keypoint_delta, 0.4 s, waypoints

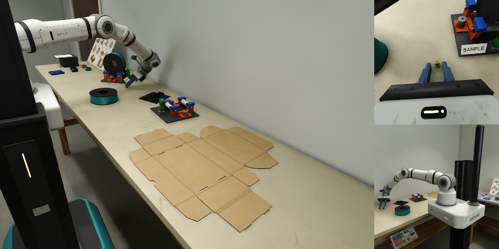R -339 450 1372, -71 70 7, 10 0 99, 28. Base. Camera 1294, 2 46 89, 100 -5 0

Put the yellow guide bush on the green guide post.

R500500500503500528497500473 B500500500
